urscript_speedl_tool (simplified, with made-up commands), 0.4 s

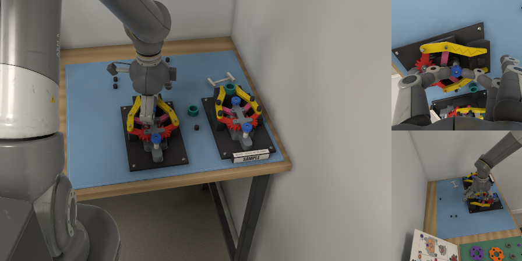R -75 798 856, 1 100 5, 9 -5 99, 19, tips 0 -23 157, 30 104 172, 0 19 159, -30 107 171. Base. Camera 1658, 4 71 70, 100 -5 0

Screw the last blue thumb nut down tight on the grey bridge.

speedl(in_tool([0.000, 0.000, 0.000, 0.00, 0.00, 0.00]), a=5)
rq_move(225)
set_thumb([0.000, -0.037, 0.018])
set_index([0.000, 0.010, -0.003])
set_middle([0.000, 0.052, 0.029])
set_ring([0.000, 0.000, 0.001])
set_base([0.000, 0.000, 0.000])
